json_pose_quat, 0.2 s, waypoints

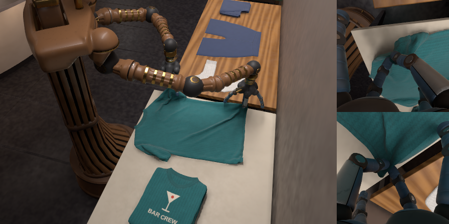R 860 -439 870, 0 0 -100, 57 82 0, 1, tips 0 -23 176, 116 0 177, 0 -3 176, -115 0 177. L 485 -130 915, -2 -6 -100, 100 -1 -2, 0, tips 0 6 180, 115 0 178, -1 -14 181, -114 0 177. Base. Camera -85 -1454 2131, 27 64 -72, 92 -39 0
{"right": {"position": [0.860, -0.439, 0.870], "rotation": [0.001, 0.297, 0.955, -0.001], "gripper": 0.001, "thumb": [0.000, -0.023, 0.176], "index": [0.116, 0.000, 0.177], "middle": [0.000, -0.003, 0.176], "ring": [-0.115, 0.000, 0.177]}, "left": {"position": [0.485, -0.130, 0.915], "rotation": [0.013, 0.709, 0.705, -0.026], "gripper": 0.000, "thumb": [0.000, 0.006, 0.180], "index": [0.115, 0.000, 0.178], "middle": [-0.001, -0.014, 0.181], "ring": [-0.114, 0.000, 0.177]}, "base": [0.000, 0.000, 0.000]}

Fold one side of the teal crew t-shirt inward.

{"right": {"position": [0.857, -0.444, 0.877], "rotation": [-0.001, 0.297, 0.955, -0.001], "gripper": 0.000, "thumb": [0.000, -0.004, 0.164], "index": [0.115, 0.000, 0.177], "middle": [-0.001, -0.032, 0.151], "ring": [-0.116, 0.000, 0.177]}, "left": {"position": [0.475, -0.143, 0.927], "rotation": [0.003, 0.693, 0.720, -0.025], "thumb": [0.000, -0.016, 0.166], "index": [0.116, 0.000, 0.177], "middle": [0.000, 0.019, 0.159], "ring": [-0.115, 0.000, 0.177]}}
